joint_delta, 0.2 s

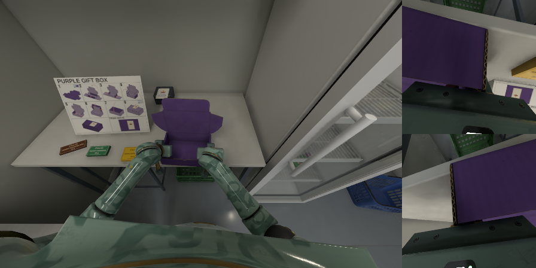R joints 14 -4 -41 91 1 -83 67, 466 -6 890, 66 2 -75, -2 100 1, 9. L joints 4 20 -22 109 21 -78 52, 462 219 888, 64 2 -77, -3 100 1, 30. Torso joints 435. Base. Head 5 52. Camera 106 6 1467, 62 6 -78, 9 -100 0

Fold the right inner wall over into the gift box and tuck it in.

R508509492469489538509499 L503500488478460540497505 T499 B500500500 E501500
